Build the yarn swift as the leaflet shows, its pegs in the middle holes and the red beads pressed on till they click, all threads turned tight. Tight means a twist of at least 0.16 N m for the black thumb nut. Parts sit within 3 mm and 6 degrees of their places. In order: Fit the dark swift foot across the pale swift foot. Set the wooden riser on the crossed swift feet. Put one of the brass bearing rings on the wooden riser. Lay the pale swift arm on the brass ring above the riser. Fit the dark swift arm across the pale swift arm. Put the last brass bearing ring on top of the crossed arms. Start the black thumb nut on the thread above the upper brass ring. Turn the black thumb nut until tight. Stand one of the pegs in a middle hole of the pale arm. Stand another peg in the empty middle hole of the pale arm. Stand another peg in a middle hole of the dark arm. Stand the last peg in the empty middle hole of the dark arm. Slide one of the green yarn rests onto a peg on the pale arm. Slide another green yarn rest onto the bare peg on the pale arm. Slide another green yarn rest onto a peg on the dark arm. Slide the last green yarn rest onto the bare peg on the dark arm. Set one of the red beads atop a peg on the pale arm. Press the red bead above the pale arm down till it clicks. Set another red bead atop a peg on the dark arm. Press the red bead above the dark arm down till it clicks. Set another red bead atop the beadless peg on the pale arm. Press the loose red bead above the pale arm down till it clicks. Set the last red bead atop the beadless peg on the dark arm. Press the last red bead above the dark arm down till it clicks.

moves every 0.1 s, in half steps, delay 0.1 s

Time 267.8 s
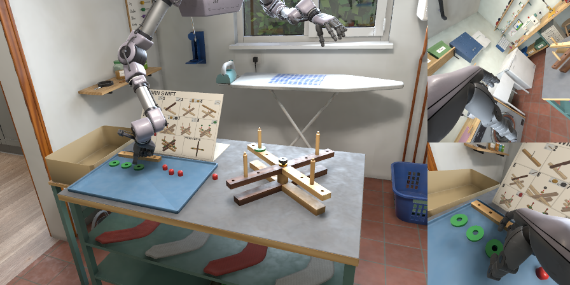C523 R403657581466594500513505599032t515514610i524579612m505543574r489540566l473538559e410551607 L622558658533591473472536589096t515512623i526395624m505394625r484394622l460398603e576523771

R500536500
R500530500
R500522500
R500512500
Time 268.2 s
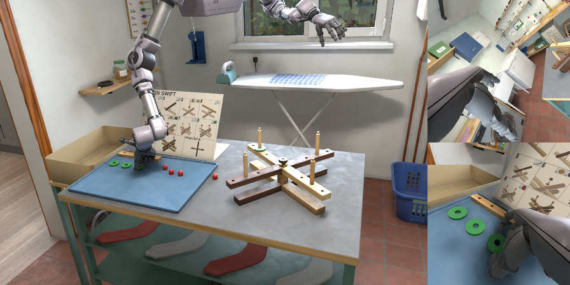C523 R403664581466594500513504599032t515514610i524579612m505543574r489540566l473538559e418556605 L623558659533591473472536589096t515512623i526395624m505394625r484394622l460398603e576523771

hold
hold
Rt501502498i500498498
Rt500505498i499495498
hold
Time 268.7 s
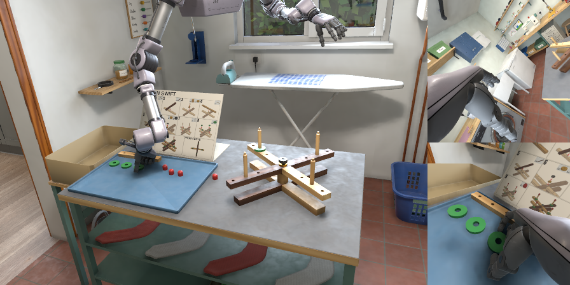C523 R403665581466594500513505599032t515514610i524578611m505543574r489540566l473538559e420557605 L623558658533591473472536589096t515512623i526395624m505394625r484394622l460398603e576523771

Rt500504500i500495500
Rt500505500i499495500
Rt500503500i500499500
Ri500498499m500500499r500500499l500500499
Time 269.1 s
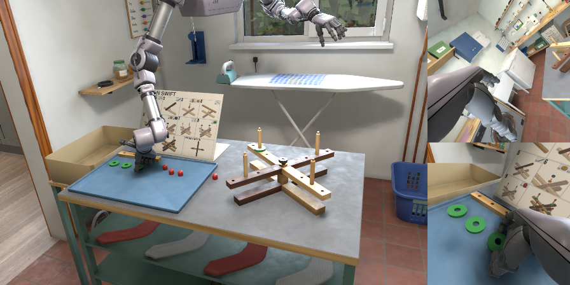C523 R403665581466594500513505599024t515519609i523573610m505543574r489540566l473538559e420557605 L623558658533591473472536589096t515512623i526395624m505394625r484394622l460398603e576523771

Rt501503499i500497499m500500497r500500497l500500497
R500498500i500496499
R500480500t501503499m500500497r500500497l500500498
R501460498i500496499m500500497r500500497l500500498
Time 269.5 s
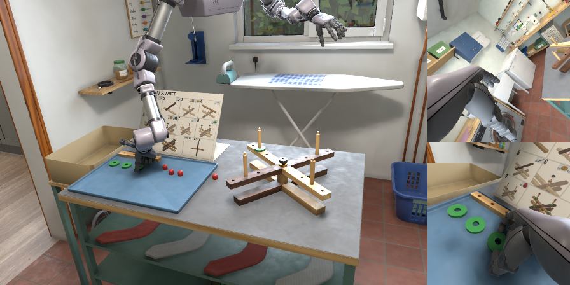C523 R403665581466594500513505599023t515520609i523573610m505543572r489540563l473538557e420557605 L623558658533591473472536589096t515512623i526395624m505394625r484394622l460398603e576523771

R503442492500502500500
R515430482500504500500t500504499m500500497r500501498l500501498
R531426466500508500500
R543424454502514501500
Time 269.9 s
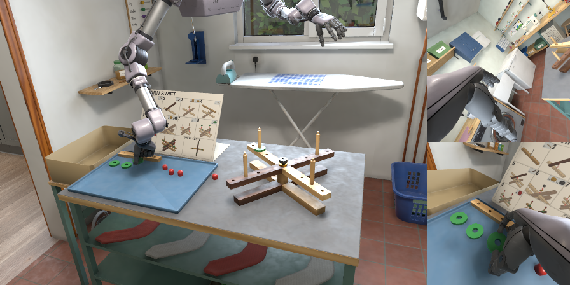C523 R404654579466594500514505599023t516520608i523572609m505544568r489540560l473538555e408550606 L623558658533591473472536589096t515512623i526395624m505394625r484394622l460398603e576523771

R551426445502516501500
R551426444503516499500
R551428445501516498500
R551426445500516500500
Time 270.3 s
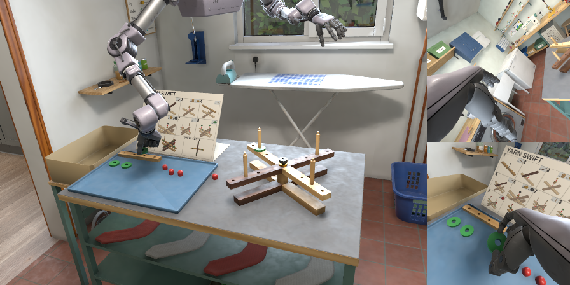C523 R414639569466594504523505597022t515520608i523572610m505544567r488541560l473539554e402540596 L623558658533591473473536589096t515512623i526395624m505394625r484394622l460398603e576523771

R551426445500516500500
R551426444501516498500
R551428445501514498500
R547432449502514501500
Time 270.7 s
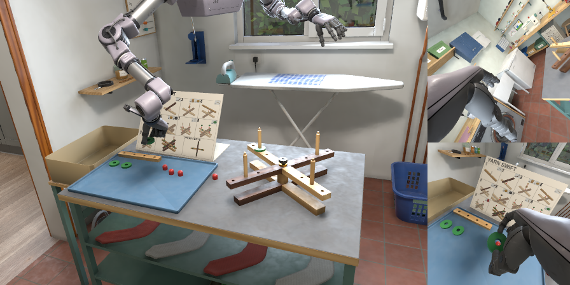C523 R425623558467594507534505594022t515520608i523572610m505544567r488541560l473539554e400529583 L623558659533591473472536589096t515512623i526395624m505394625r484394622l460398603e576523771

R537446460502512501500
R527462471501508498500
R514480484
R504494495500502500500
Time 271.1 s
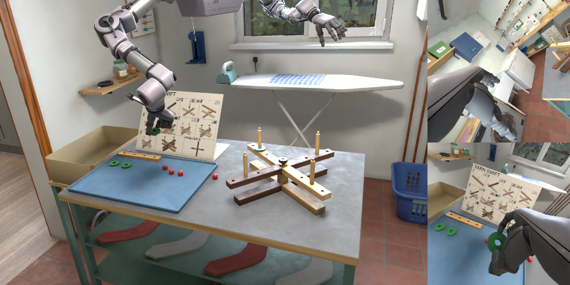C523 R432612550467594510541505591022t515520608i523572610m505544567r488541560l473539554e401522574 L623558658533591473472536589096t515512623i526395624m505394625r484394622l460398603e576523771

hold
hold
R500500500
B506499507
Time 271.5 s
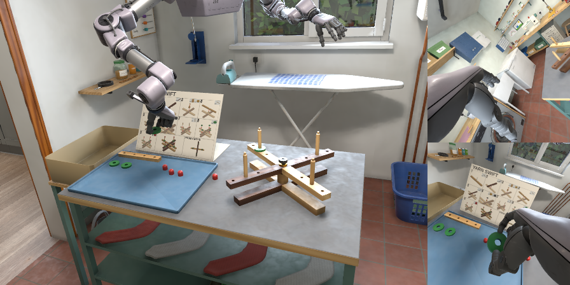C523 R433611549467594510542505591022t515520608i523572610m505544567r488541560l473539554e401521573 L623558658533591473472536589096t515512623i526395624m505394625r484394622l460398603e576523771

B516497518
B530496533
B542495545
B551494556
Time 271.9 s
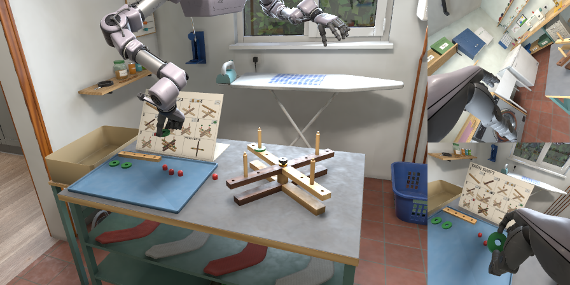C523 R446611539467594508536505593022t515520608i523572610m505544567r488541560l473539554e410521564 L628558661534591475467536587096t515512623i526395624m505394625r484394622l460398603e574523770

B558493564
B565493571
B567493573
B567493574
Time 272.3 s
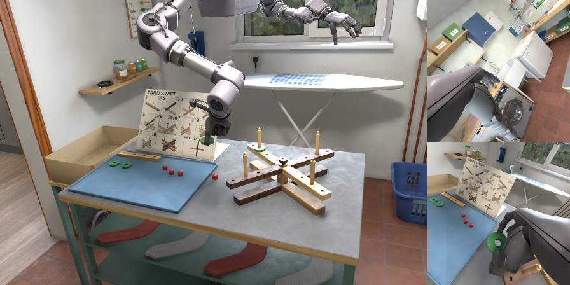C523 R489611514466594502518505598022t515520608i523572610m505544567r488541560l473539554e446521534 L645558668538591482451537579096t515512623i526395624m505394625r484394622l460398603e572523766

B565493572
B560493566
B555494561
B545495551
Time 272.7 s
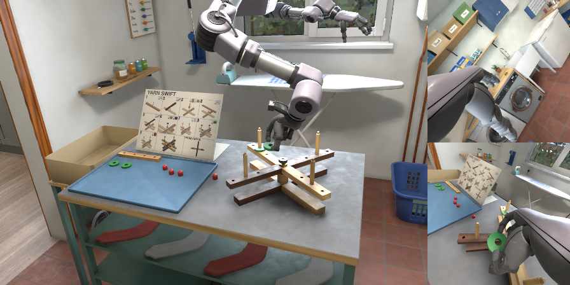C523 R539611498466594495498505600022t515520608i523572610m505544567r488541560l473539554e494521508 L661558680541591490436536568096t515512623i526395624m505394625r484394622l460398603e569523761

B534496538
B522496525
B510498511
hold
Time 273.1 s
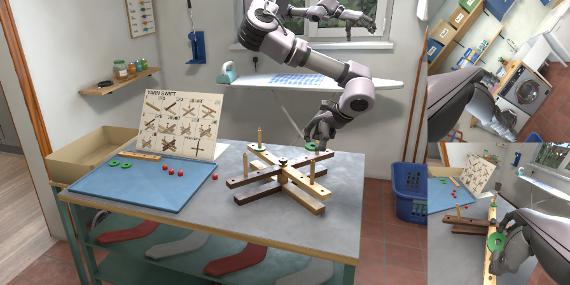C523 R565611494467594492488505599022t515520608i523572610m505544567r488541560l473539554e524521498 L668557687542591494430536561096t515512623i526395624m505394625r484394622l460398603e568523758

hold
hold
hold
hold
R502514505500498500500
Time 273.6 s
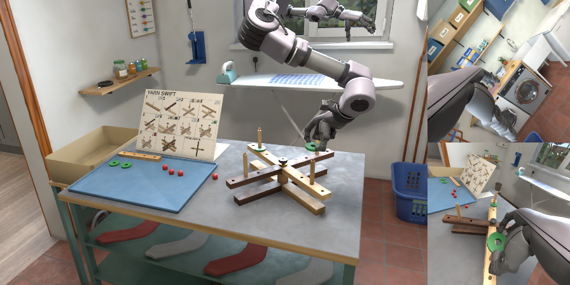C523 R565611494467594492488505599022t515520608i523572610m505544567r488541560l473539554e525521497 L667558687542591495430536561096t515512623i526395624m505394625r484394622l460398603e568523757

R506526508
R507524511500498500500
hold
hold
